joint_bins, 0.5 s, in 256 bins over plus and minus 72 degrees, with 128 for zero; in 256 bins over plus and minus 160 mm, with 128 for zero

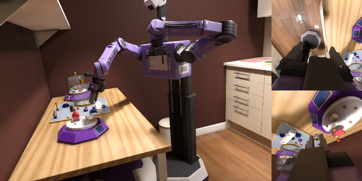R joints 113 -15 33 50 -28 -86 -49, 635 -43 146, 21 -36 -91, 85 52 -1, 22. L joints 149 68 57 128 79 119 -120, 361 250 303, 0 0 -100, 71 -71 0, 94. Torso joints 759. Base. Camera 1094 992 459, -59 -77 -24, -78 62 -10

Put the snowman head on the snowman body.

113 127 136 109 112 147 69 1 128 128 128 128 128 128 128 255 128 128 128 128
